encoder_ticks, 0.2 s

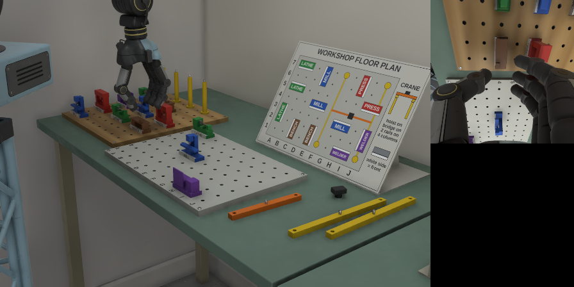R joints 3 40 -10 121 18 17 10, 610 -116 93, 5 -3 -100, 79 -61 6, 36, tips 0 -31 176, 30 29 178, 0 28 178, -30 29 178. Torso joints 610. Camera -813 -743 539, 90 26 -35, 28 -96 0
2080,2508,1933,3422,2256,2239,2162,36,0,-31,176,30,29,178,0,28,178,-30,29,178,610

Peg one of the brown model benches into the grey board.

2060,2517,1933,3409,2254,2241,2184,36,0,-31,176,30,29,178,0,28,178,-30,29,179,609
